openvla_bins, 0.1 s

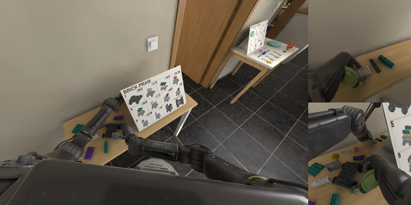R -229 179 653, -72 35 59, 10 -80 59, 53, tips 17 0 124, 16 92 126, 6 44 70, -10 41 62, -21 40 56. L -194 -18 811, 46 29 84, 49 70 -51, 18, tips 15 -22 125, 15 -68 126, 6 -43 74, -10 -40 66, -21 -39 59. Base. Camera 1424, 0 -59 -81

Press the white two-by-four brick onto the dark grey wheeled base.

128 128 128 128 128 128 102 128 128 128 128 128 128 128 128 128 128 128 128 128 128 128 128 128 128 128 128 128 5 128 130 127 128 126 127 128 128 128 128 128 128 128 128 128 128 128 128
